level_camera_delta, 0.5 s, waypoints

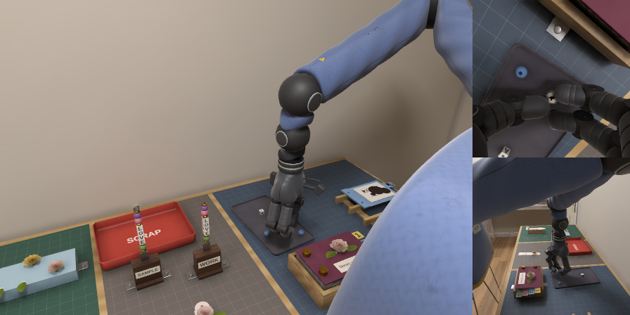R 126 567 699, 1 100 -1, -53 0 -85, 2, tips 0 -14 158, 15 13 160, -15 8 159. Camera 609, 0 46 89, 100 1 0

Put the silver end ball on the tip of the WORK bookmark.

R479454490500431500498t500503498i500495498m500501500
